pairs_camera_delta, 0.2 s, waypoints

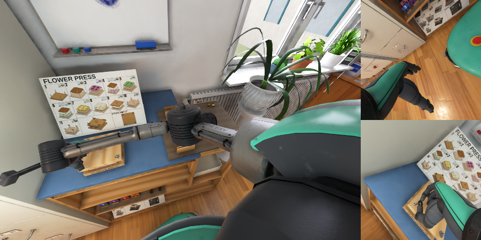R -382 167 501, -3 70 72, -59 -59 55, 4, tips 17 32 107, 18 60 108, 7 44 64, -10 42 58, -22 41 52. L -358 819 459, -1 92 39, 53 33 -78, 96, tips 15 12 123, 21 -106 124, 4 -106 125, -13 -107 122, -28 -104 102. Base. Head -33 43. Camera 1369, 3 -70 -72

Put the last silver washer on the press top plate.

R: position x=-3 y=+4 z=+4 grip=-4 thumb thumb_x=+0 thumb_y=+3 thumb_z=-2 index index_x=+1 index_y=-4 index_z=-2 middle middle_x=+0 middle_y=+0 middle_z=+1 ring ring_x=+0 ring_y=+0 ring_z=+0 little little_x=+0 little_y=+0 little_z=+0 | L: thumb thumb_x=+0 thumb_y=+0 thumb_z=+0 | base forward=+0 left=+0 turn_left=+0.0
